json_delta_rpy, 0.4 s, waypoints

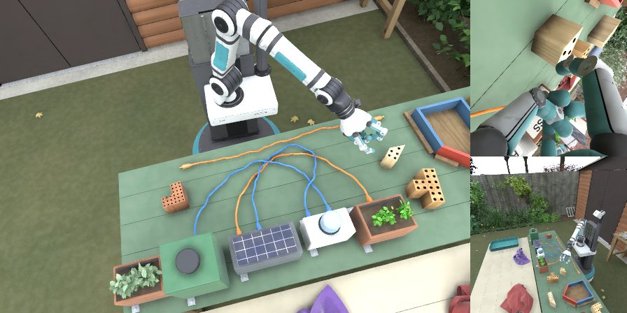R 530 455 101, 54 55 -64, 78 -4 62, 41, tips 0 30 96, 27 -9 147, 16 22 108, -17 23 146, 16 4 113. Base. Camera 986 -9 1028, -48 -1 -88, 16 98 -10

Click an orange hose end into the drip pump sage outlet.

{"arm": {"position": {"x": -56.3, "y": 27.3, "z": -1.3}, "rotation": {"roll": 0.3, "pitch": 0.2, "yaw": 16.6}, "grip": 0.25, "thumb": {"thumb_x": 0.0, "thumb_y": -2.2, "thumb_z": 4.7}, "index": {"index_x": 0.5, "index_y": -0.4, "index_z": 0.5}, "middle": {"middle_x": 0.4, "middle_y": 0.6, "middle_z": 0.3}, "ring": {"ring_x": -0.5, "ring_y": 0.0, "ring_z": 0.4}, "little": {"little_x": 2.7, "little_y": 1.7, "little_z": -5.9}}}
